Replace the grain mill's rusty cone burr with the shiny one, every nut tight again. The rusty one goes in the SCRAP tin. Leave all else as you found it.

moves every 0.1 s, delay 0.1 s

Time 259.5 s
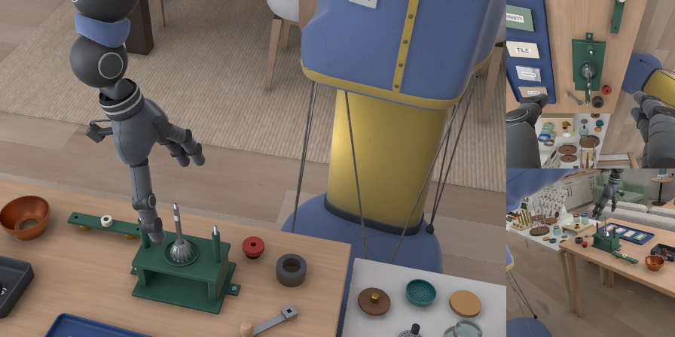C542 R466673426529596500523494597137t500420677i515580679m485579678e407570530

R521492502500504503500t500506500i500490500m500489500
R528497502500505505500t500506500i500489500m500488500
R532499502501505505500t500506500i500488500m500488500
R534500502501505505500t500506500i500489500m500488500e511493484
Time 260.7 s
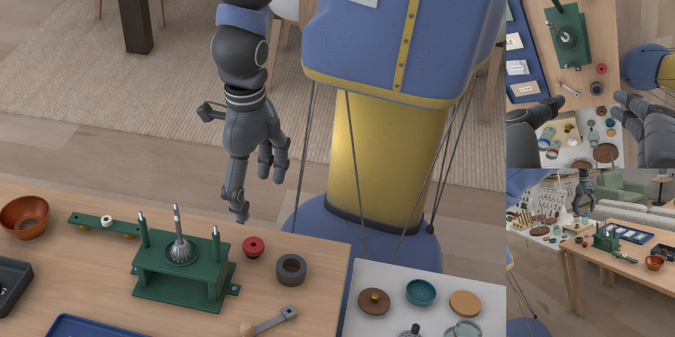C542 R503677428507600498548499588077t500447677i515547678m485546678e425562507

R529515502502505504500t500502500i500497500m500496500e522503472
R526518502502505504500t500502500i500499500m500499500
R523521501501505504500t500503500i500498500m500498500
R516528502501503503500t500508499i500494499m500495499
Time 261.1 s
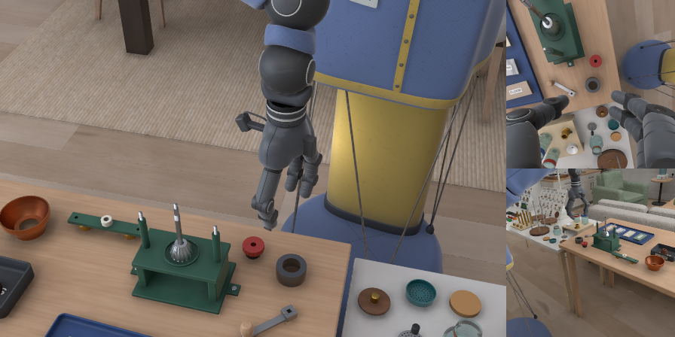C542 R514685429501600500555500584070t500452677i515544678m485544678e435563495

R508535501500501501500t500502500i500499500m500499500
R503539501i500501500m500502500e498525486
R501539501t500498500i500503500e497525488
R501538501e498526488
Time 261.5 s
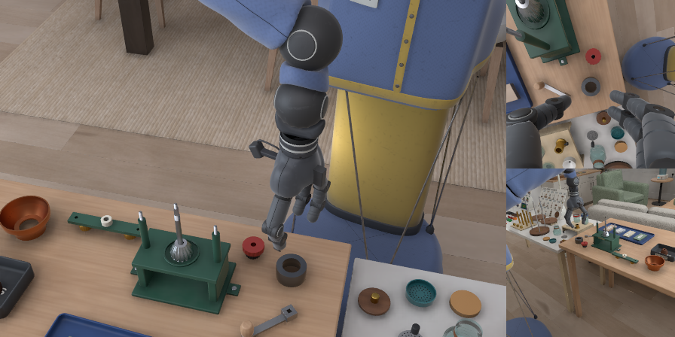C542 R516700429499600500555500583066t500454677i515543678m485543678e436570489

R501535500e498525489
R501527500
R502519501
R501509501
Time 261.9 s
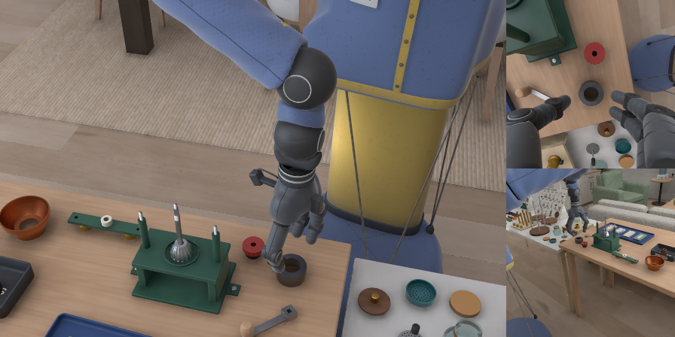C542 R516714429500600500555500583067t500454676i515544678m485544678e436581484

hold
hold
hold
hold
hold
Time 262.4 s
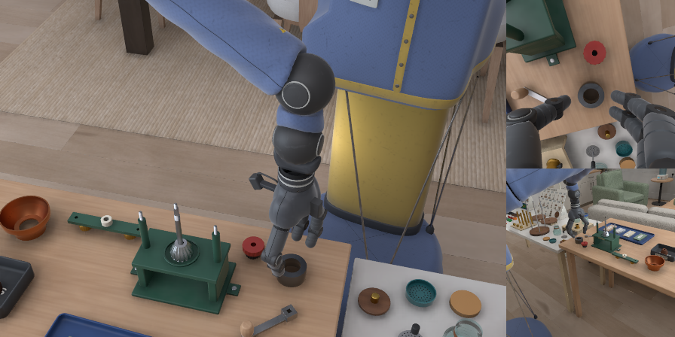C542 R516715429500600500555500583067t500454676i515544678m485544678e436582484

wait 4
R501507500
R501515500
R501519500
R501518500
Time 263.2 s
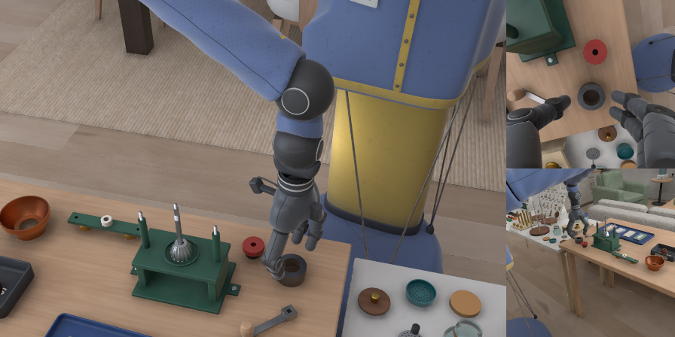C542 R516720429500600500555500583067t500454676i515544678m485544678e436586482

R501515501
R502511501e500508497
R502506501e501504498
hold
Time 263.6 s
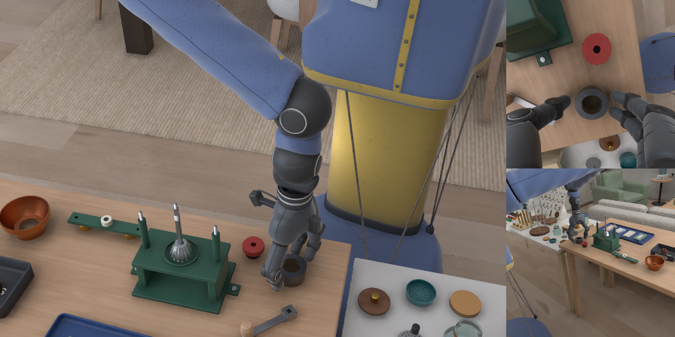C542 R516726429500600500555500583067t500454676i515544678m485544678e436589481

hold
Rt500504500i500496500m500496500
Rt500512500i500488500m500488500
R501499500t500505500i500496500m500496500
Ri500498500m500498500
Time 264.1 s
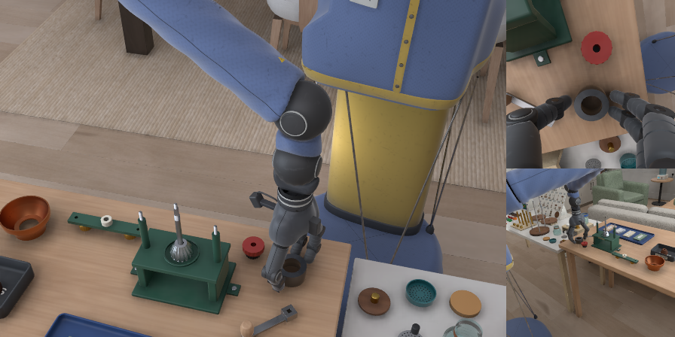C542 R516726429500600500555500583060t500458676i515541678m485541678e436589481

Rt500502500i500498500m500498500
Rt500512498i500491499m500491499
Rt500520495i500485497m500485497
Rt500522494i500483496m500483496
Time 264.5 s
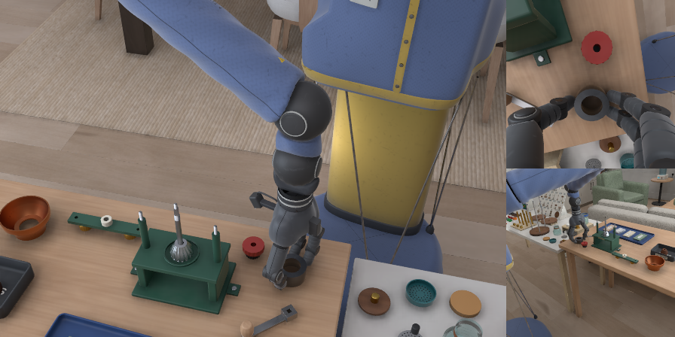C542 R516726429500600500555500583050t500464676i515536678m485536678e436589480

hold
Rt500522494i500482496m500482496
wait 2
R501488500
R500475500
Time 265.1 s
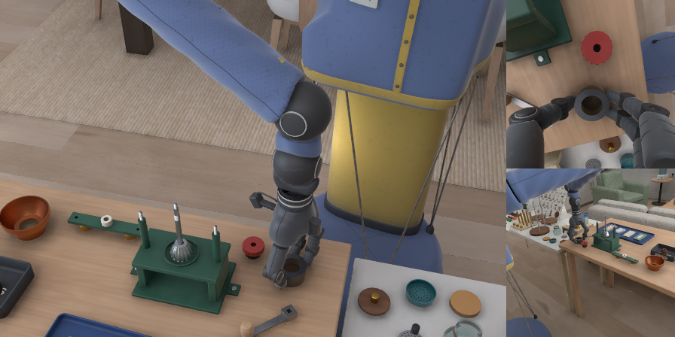C542 R516727429500600500555500583048t500464676i515535678m485535678e436589480

R498462500500499500500
R496454500500497500500e496472516
R491450501500495500500e495468520
R487448500500494500500e494468523
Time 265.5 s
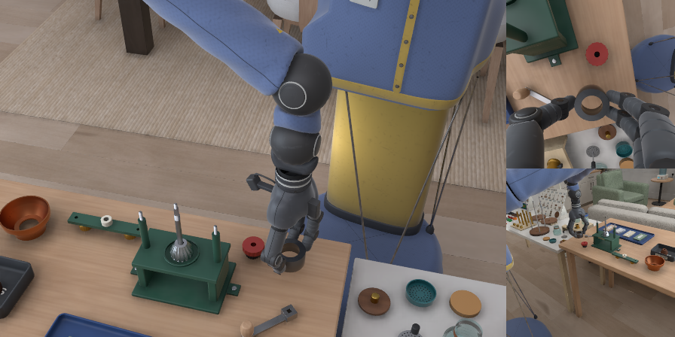C542 R514710429500600500553500585048t500464676i515535678m485535678e434576488

R485448499501494500500e495470523
R483450498501493501500e493473524
R476455498500493501500e491477526
R469461498500493500500e488481528
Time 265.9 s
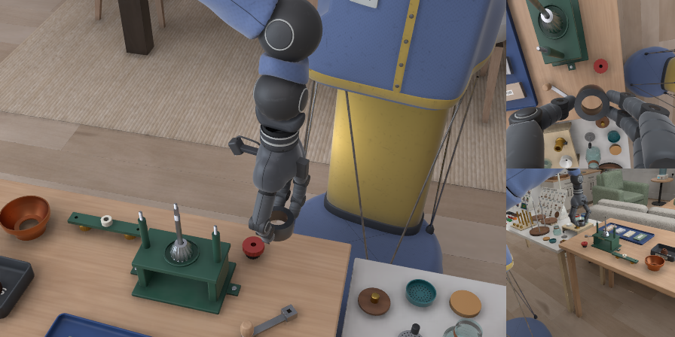C542 R506689428500600500544500590048t500464676i515535678m485535678e431564499

R462466498500493500500e486485529
R457470497500493500500e486488528
R455474497500493501500e487491526
R454477497500493501500e487493524
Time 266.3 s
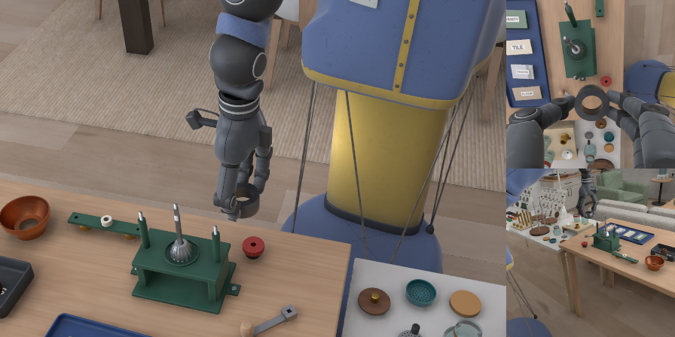C542 R491677427500600500535500594048t500464676i515535678m485535678e426559509

R456486498500494501500e488498519
R460494498500495501500t500520494i500483496m500483496e489502515
R470506499500496501500e491507507
R481515498500497501500e493511500
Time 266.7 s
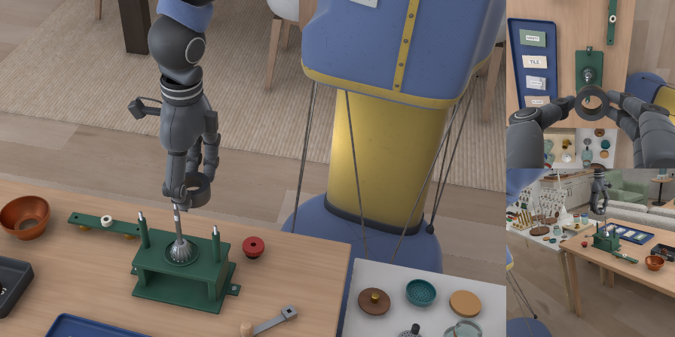C542 R471671426500600500526500596048t500464676i515535678m485535678e420557519

R492526499e494516494
R499533500e493520491
R501536501e493521490
R501537502e494522490
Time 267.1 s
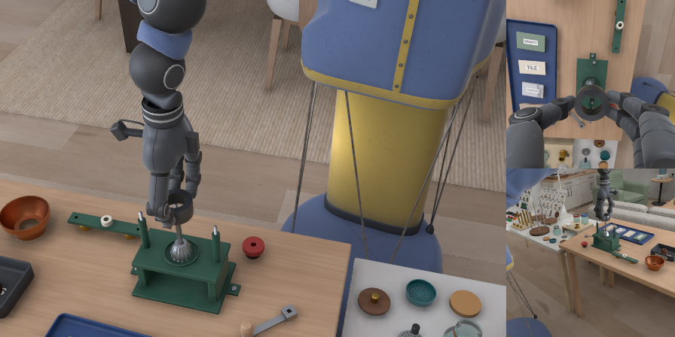C542 R466682425500600500524500597048t500464676i515535678m485535678e418563517

R501533502e495521491
R502528501e495519492
R502520500e496514494
R502514500e497511496
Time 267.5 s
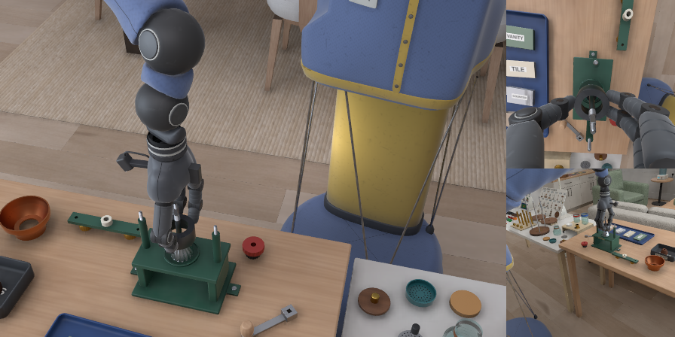C542 R466699426499600500524500597048t500464676i515535678m485535678e416572513

R501506501e498507498
R501500501e499502500
hold
hold
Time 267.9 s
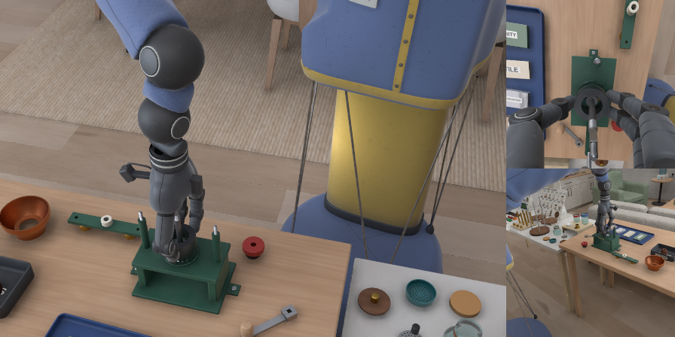C542 R466702426499600500524500597048t500464676i515535678m485535678e415573512

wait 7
R501499501
R501501501
R501503501
R501503501
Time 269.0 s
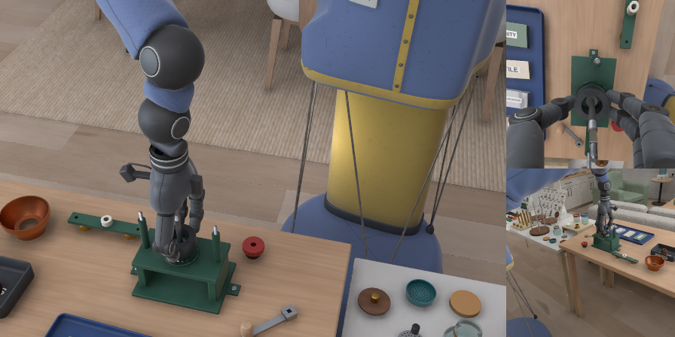C542 R466703426499600500524500597048t500464676i515535678m485535678e415574512

R501503501
R502503501
R502503500
R501502500
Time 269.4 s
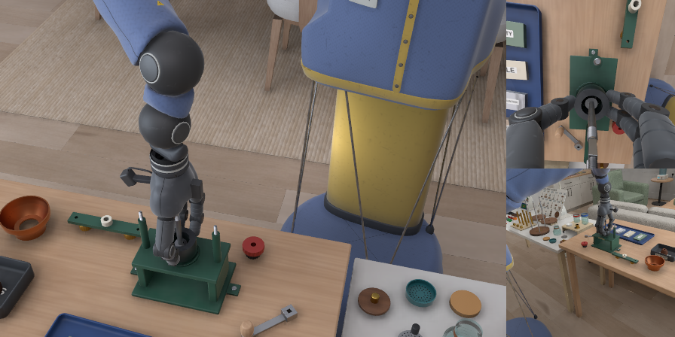C542 R466705426499600500524500597048t500464676i515535678m485535678e415575511

R501503500
R501503501
hold
R501498501
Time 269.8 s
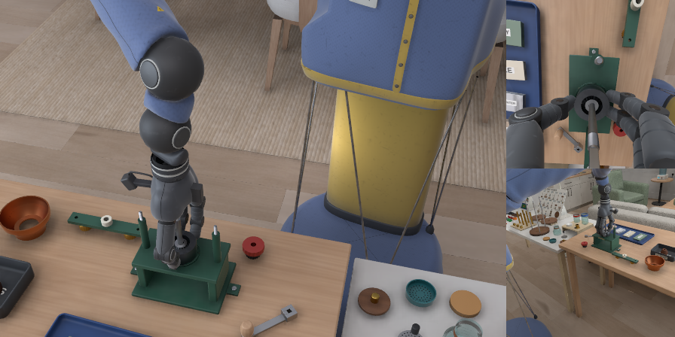C542 R466707426499600500524500597048t500464676i515535678m485535678e415576511

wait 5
Rt500512497i500490498m500490498
Rt500501500i500499500m500499500
Rt500499500i500501500m500501500
Rt500498500i500503500m500503500
Rt500497500i500504500m500504500
Rt500493500i500507500m500507500
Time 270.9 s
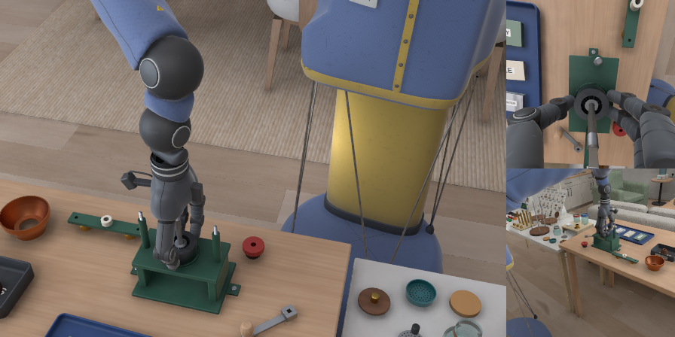C542 R466706426499600500524500597055t500461677i515538678m485538678e415576511

Rt500493500i500507500m500507500
Ri500505500m500505500
Rm500502500
R502497500t500496500i500504500m500504500
R502489500t500488500i500512500m500512500
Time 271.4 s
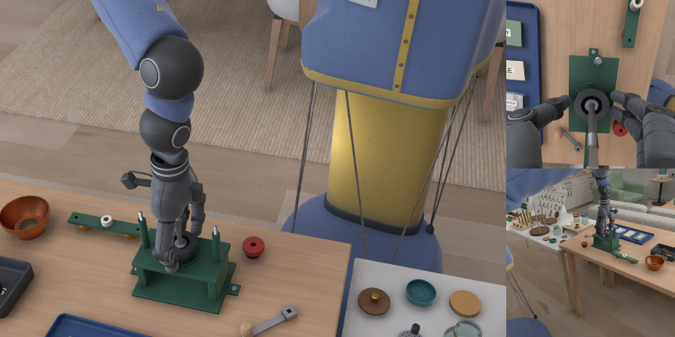C542 R466706426499600500524500597067t500454676i515544678m485544678e415576511

R501480501t500480500i500519500m500520500
R501474501t500481500i500519500m500519500
R501472501
R502472500
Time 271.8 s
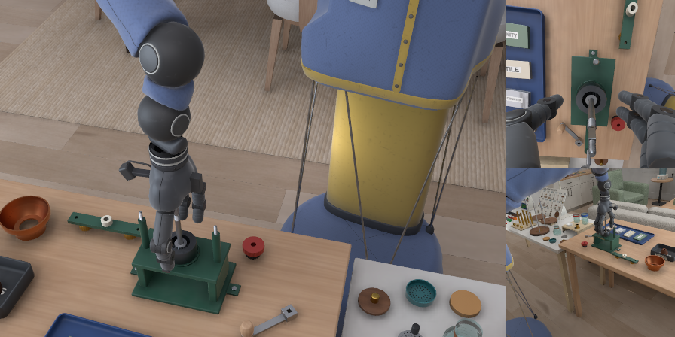C542 R466698426499600500524500597106t500435677i515563679m485563678e415571514

R502472500e503486506
R501472500e504485506
R501471500e503487507
R501467500e504486508
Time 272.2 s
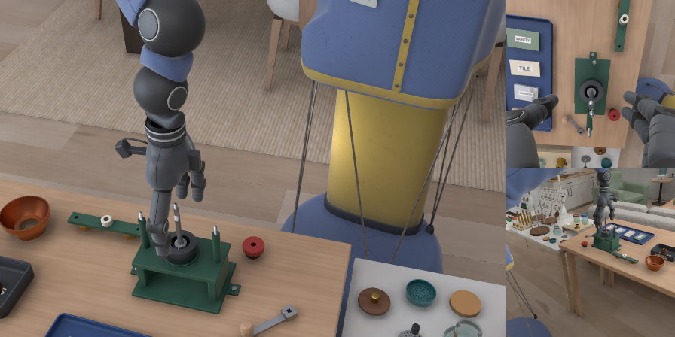C542 R466688426499600500524500597111t500432677i515566678m485566678e416566516

R501463501e504484509
R498465502500499500500e503485510
R493472504
R483484508501496500500
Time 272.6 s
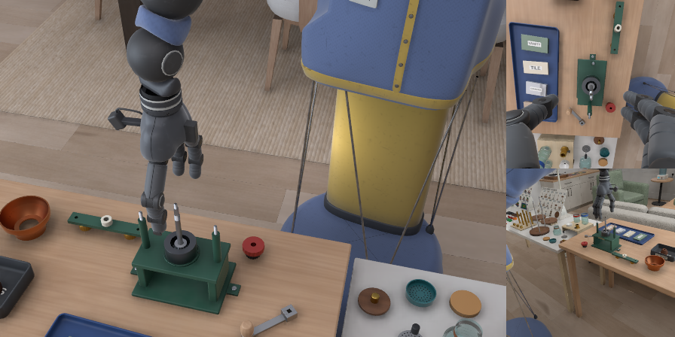C542 R465672426500600499523501597112t500432677i515566678m485566678e418557522

R473495511501493500500
R463503515500491500500
R455508519500490500500e482507528
R454512520500489501500
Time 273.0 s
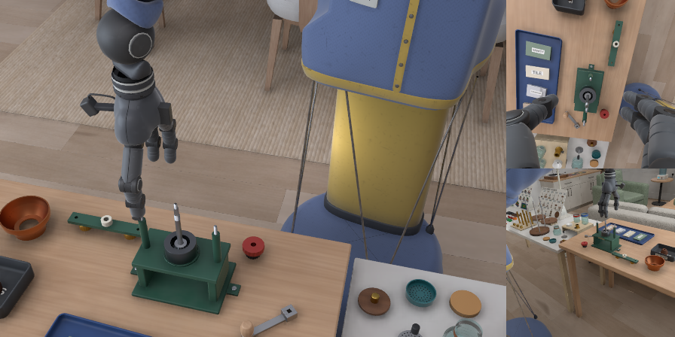C542 R451671432500600500512500599112t500432677i515566678m485566678e412559533

R455515519500489501500
R457519519500489501500
R456523519500489501500e483516522
R457524518500489500500e485516520
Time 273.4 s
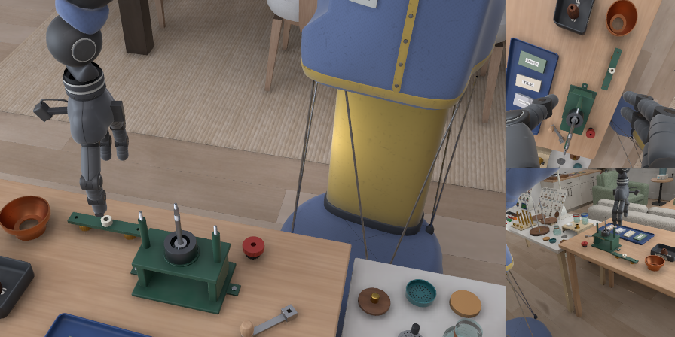C542 R431679440500600500495500600112t500432677i515566678m485566678e404565543

R458523517500490500500e486516519
R457523518500490501500e486519519
R458523518500489501500e482529520
R458523518499489501500e482532519
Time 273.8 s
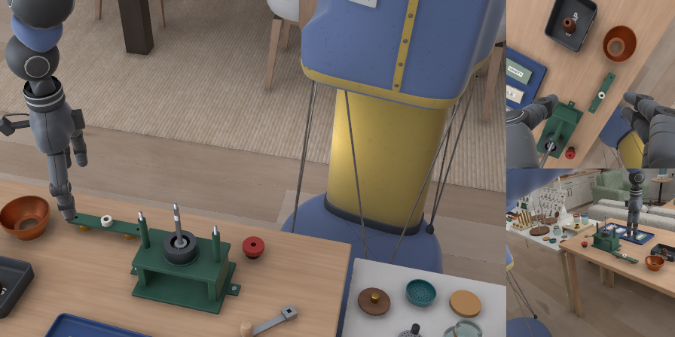C542 R414689446501600500481500598112t500432677i515566678m485566678e400570550

R457524518500489501500e487523516
R458523518500489501500e488524516
R461522517500490501500e487530516
R466519515500492501500
